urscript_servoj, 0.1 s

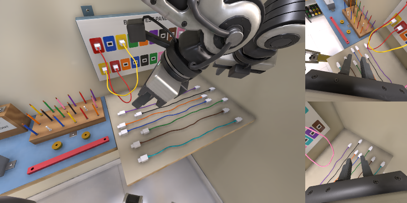R joints 129 41 -118 122 75 -72 91, 480 -165 193, 62 -9 -78, -15 -99 0, 26. L joints 138 0 -116 107 -54 95 -15, 322 73 192, 9 58 -81, 99 -17 -1, 26. Torso joints 371. Base. Head 9 46. Camera 120 12 396, 69 11 -71, 15 -99 0
servoj([2.2579, 0.7157, -2.0549, 2.1231, 1.3017, -1.2580, 1.5830]) # right
rq_move(196) # right
servoj([2.4106, 0.0031, -2.0213, 1.8680, -0.9348, 1.6661, -0.2680]) # left
rq_move(196) # left
set_torso([0.371])
set_base([0.000, 0.000, 0.0000])
set_head([0.1530, 0.7958])

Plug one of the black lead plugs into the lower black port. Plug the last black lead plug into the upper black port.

servoj([2.1808, 0.7204, -2.1321, 2.0741, 1.2052, -1.2601, 1.6889]) # right
servoj([2.3282, -0.0934, -2.0856, 1.8086, -0.9337, 1.6178, -0.1594]) # left
set_base([0.000, 0.000, 0.0002])
set_head([0.1506, 0.7934])
